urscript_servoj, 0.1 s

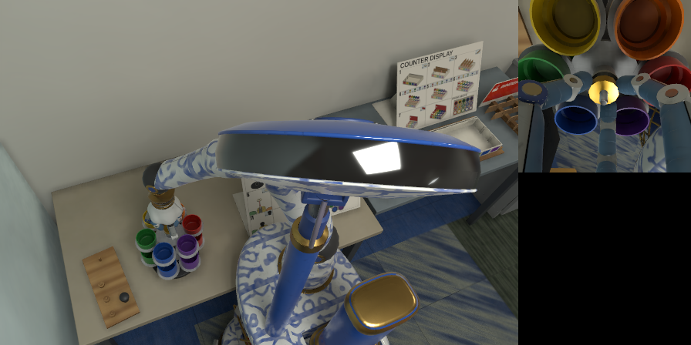R joints -61 20 -9 115 4 46 167, 302 323 197, 0 0 -100, -47 -88 0, 26, tips 0 -22 146, 15 13 146, -16 14 146. Torso joints 582. Base. Camera -292 381 1298, 51 -28 -82, -39 -92 7
servoj([-1.0562, 0.3421, -0.1519, 2.0021, 0.0743, 0.8021, 2.9167])
rq_move(208)
set_thumb([0.000, -0.022, 0.146])
set_index([0.015, 0.013, 0.146])
set_middle([-0.016, 0.014, 0.146])
set_torso([0.582])
set_base([0.000, 0.000, 0.0000])

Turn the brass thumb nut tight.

servoj([-1.0177, 0.3458, -0.1028, 1.9941, 0.0515, 0.8046, 2.7057])
rq_move(198)
set_thumb([0.000, -0.027, 0.146])
set_index([0.018, 0.015, 0.146])
set_middle([-0.020, 0.015, 0.146])
set_base([0.000, 0.000, -0.0001])
